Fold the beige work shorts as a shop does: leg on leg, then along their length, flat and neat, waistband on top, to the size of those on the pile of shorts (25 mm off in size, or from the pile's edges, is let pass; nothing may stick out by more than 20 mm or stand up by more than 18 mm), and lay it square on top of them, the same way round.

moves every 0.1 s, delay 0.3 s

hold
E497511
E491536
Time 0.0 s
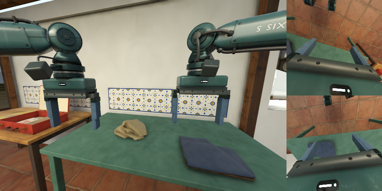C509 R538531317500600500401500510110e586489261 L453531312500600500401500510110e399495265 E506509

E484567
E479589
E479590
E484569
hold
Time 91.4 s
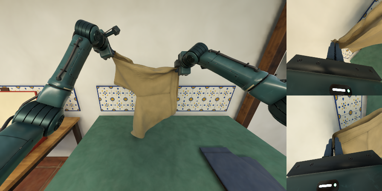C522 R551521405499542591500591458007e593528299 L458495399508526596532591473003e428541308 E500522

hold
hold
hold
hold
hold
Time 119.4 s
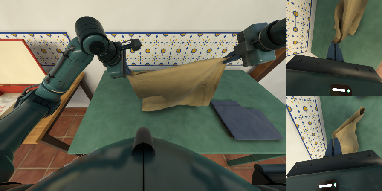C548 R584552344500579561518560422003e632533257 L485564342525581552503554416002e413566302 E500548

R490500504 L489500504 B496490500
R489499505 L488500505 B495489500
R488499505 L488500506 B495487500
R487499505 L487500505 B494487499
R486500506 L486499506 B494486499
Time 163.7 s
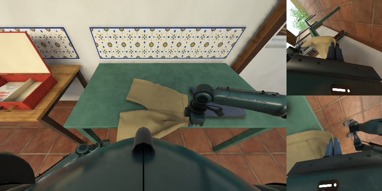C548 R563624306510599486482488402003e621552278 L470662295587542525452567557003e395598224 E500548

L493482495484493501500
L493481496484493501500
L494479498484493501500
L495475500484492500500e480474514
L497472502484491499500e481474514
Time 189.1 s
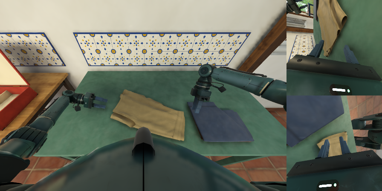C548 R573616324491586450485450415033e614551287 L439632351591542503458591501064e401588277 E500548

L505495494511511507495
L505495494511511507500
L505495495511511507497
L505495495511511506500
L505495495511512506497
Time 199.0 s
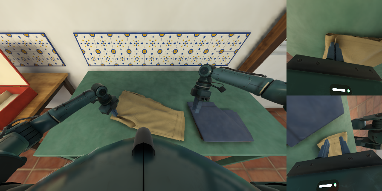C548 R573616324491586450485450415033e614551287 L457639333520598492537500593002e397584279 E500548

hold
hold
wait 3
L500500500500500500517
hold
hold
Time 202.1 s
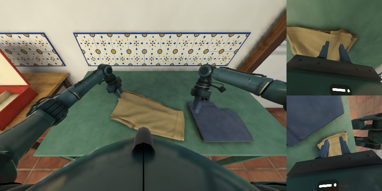C548 R574616324491586450485450415033e614551288 L462628372523597505528489595032e419575300 E500548

hold
L500500502
L500501500
hold
hold
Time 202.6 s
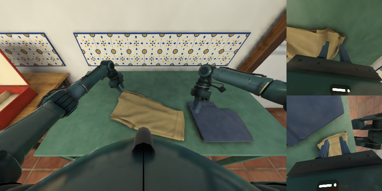C548 R573616324491586450485450415033e614551288 L463627380523597508527486595032e426571304 E500548

L503503500
L505506501
L509511502
L512514503
L514516503500500499500
L513515503
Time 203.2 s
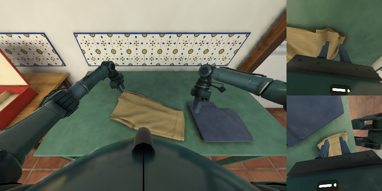C548 R573616324491586450485450415033e614551288 L465629380523597507527486595032e429571305 E500548

L509512502
L506507502
hold
hold
L500500500
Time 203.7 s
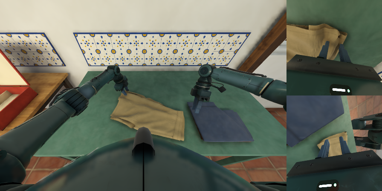C548 R573616324491586450485450415033e614551287 L471637381524597507526486595032e437571306 E500548

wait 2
L500501500
L500502500
L500503500
hold
L500502500
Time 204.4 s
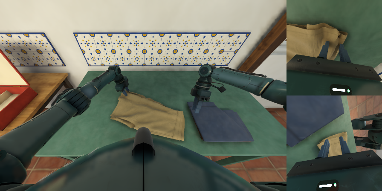C548 R573616324491586450485450415033e614551287 L471637382524597508526486595032e437571306 E500548

L500502500
L500503500
hold
L500502500
L500502500
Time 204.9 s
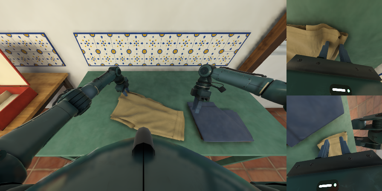C548 R573616324491586450485450415033e614551287 L471639382524597507526486595032e438571306 E500548

L500503500
L500503500
L500502500
L500502500
L500502500
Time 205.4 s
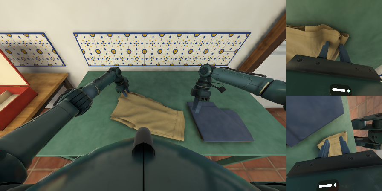C548 R573616324491586450485450415033e614551287 L471640382524597508526486595032e439571306 E500548

L500502500
hold
hold
hold
L500501501500500500493
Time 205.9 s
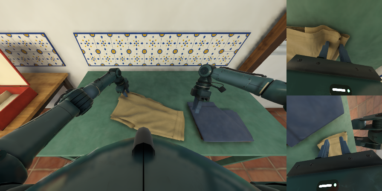C548 R573616324491586450485450415033e614551287 L471641382524597508526486595032e440571306 E500548

L501501502500500500490
L501501503500500500494
L501500503500500500490
L501500502500500500494
L501500502500500500497
L500500503
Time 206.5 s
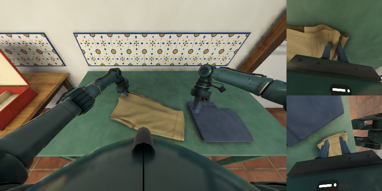C548 R573616324491586450485450415033e614551288 L471641382524597507526486596016e443569307 E500548

L501500503
hold
hold
L499500500
L499500500500500501497
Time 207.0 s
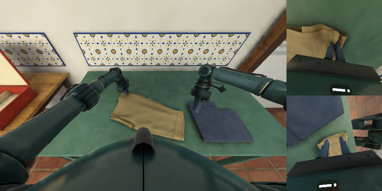C548 R573616324491586450485450415033e614551287 L472641384524597508526486595009e449565309 E500548

L500500500
hold
hold
hold
hold
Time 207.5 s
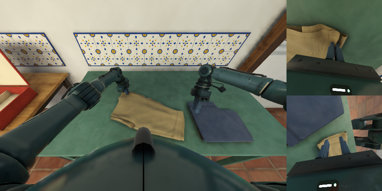C548 R573616324491586450485450415033e614551288 L472641384523597508527486595004e449565309 E500548

L500498500
L500494499
L500489499
L500485499500500499495
L500483499
L501483499
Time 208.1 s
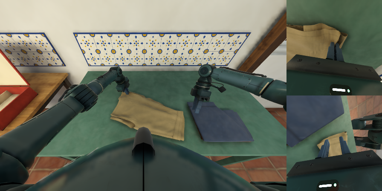C548 R574616324491586450485450415033e614551287 L472639383523597507526486595003e443568307 E500548

L501487499
L500492499
hold
hold
L500500500
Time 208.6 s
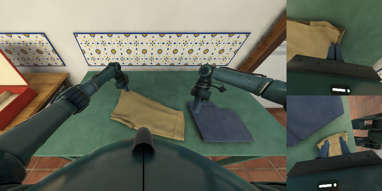C548 R573616324491586450485450415033e614551287 L472631383524597507526486595002e437569307 E500548

hold
L500499500
L500496499
L500492497
L501487494
L502482491
L502480490
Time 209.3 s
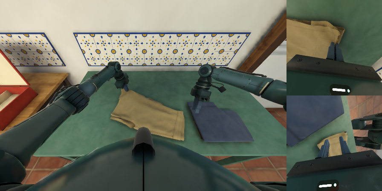C548 R573616324491586450485450415033e614551287 L472630382524597507526486595002e435570306 E500548

L502480490500499500500
L502481490
L501481489
L501481488
L501482488
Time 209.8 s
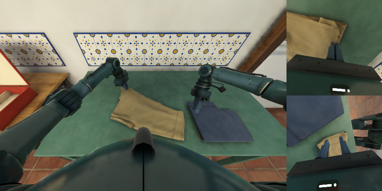C548 R573616324491586450485450415033e614551287 L473620377523597508526486596002e427571304 E500548

L502482487
L501483486
L501483485
L500484485
L501484484
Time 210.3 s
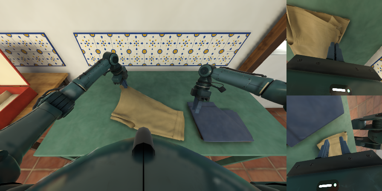C548 R573616324491586450485450415033e614551287 L473611371523597508526486596002e421572302 E500548

L501486485e489497497
L501489488
L500493493
L501496496
hold
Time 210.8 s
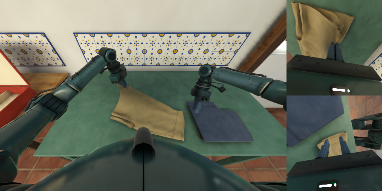C548 R573616324491586450485450415033e614551288 L473602362523597508526486596002e416571301 E500548

hold
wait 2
L500501500
L499504502503500499500
L499508503506500498500
L498512506509501497500
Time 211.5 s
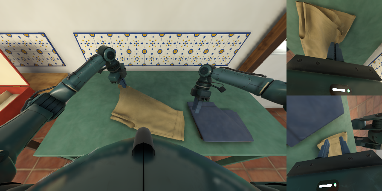C548 R573616324491586450485450415033e614551287 L474601361523597508526486596002e415571301 E500548

L497516508512501497500
L498518508513500497500
L498518508513500497500
L498518508512501497500
L498518508511501497500
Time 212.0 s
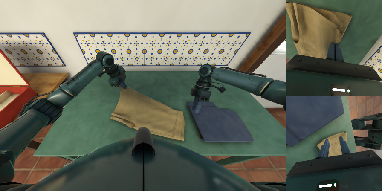C548 R573616324491586450485450415033e614551287 L473608364527594522526471592002e410576295 E500548

L499518509510500497500
L499518509509500497500
L499518509508500498500
L500518508508500498500
L500514506506500498500
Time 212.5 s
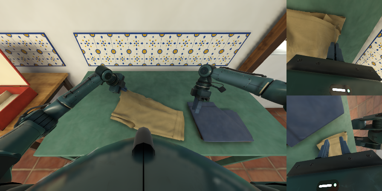C548 R573616324491586450485450415033e614551287 L472617369533586540524452585002e407583288 E500548

L500509504504500499500
hold
hold
hold
hold
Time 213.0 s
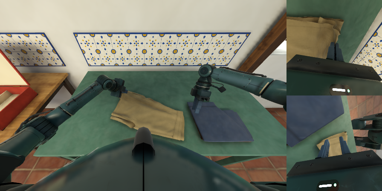C548 R574616324491586450485450415033e614551287 L472624372535580548522443579002e407586285 E500548

L500500500
L500502501
L500504503501500500500
L499507505502500499500
L499509506502500499500
L499510507502500500500
L499510507502500500500
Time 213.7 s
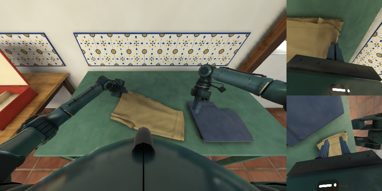C548 R573616324491586450485450415033e614551287 L472625373535580549522442579002e408586285 E500548

L499510507503500500500
L499510506
L499510506502500499500
L499510507502500499500
L499510507502499499500
